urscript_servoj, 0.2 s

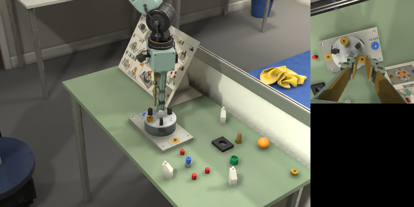R joints -16 56 81 0 43 150, 912 245 857, 0 0 -100, -71 70 0, 24. Torso joints 157. Base. Camera 1599 -835 1693, -46 70 -55, 83 55 1
servoj([-0.2724, 0.9776, 1.4209, -0.0049, 0.7436, 2.6242])
rq_move(221)
set_torso([0.157])
set_base([0.000, 0.000, 0.0000])

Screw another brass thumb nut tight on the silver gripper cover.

servoj([-0.2719, 0.9770, 1.4228, -0.0043, 0.7433, 2.9112])
rq_move(206)
set_base([0.000, 0.000, 0.0002])
